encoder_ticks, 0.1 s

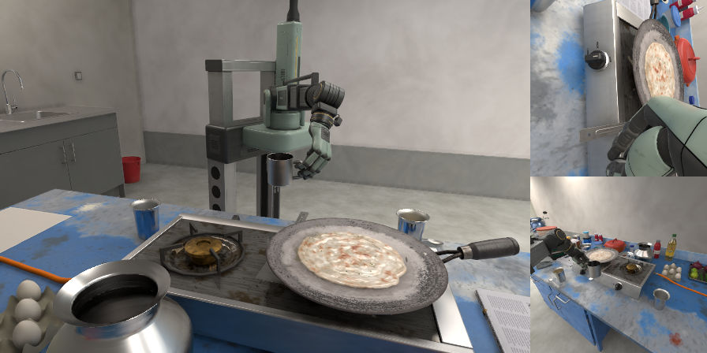R joints 39 96 81 81 -22 -70 -21, 482 -455 210, -48 -31 -82, 83 -48 -30, 0, tips 16 41 123, 22 59 126, 3 52 125, -11 40 115. Torso joints 670. Camera 1009 -1229 496, -62 72 -31, 75 66 1
2491,3138,81,81,1801,1248,1812,0,16,41,123,22,59,126,3,52,125,-11,40,115,670

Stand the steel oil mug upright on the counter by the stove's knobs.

2523,3103,61,61,1806,1301,1796,0,16,54,118,21,50,124,4,47,122,-10,38,114,670
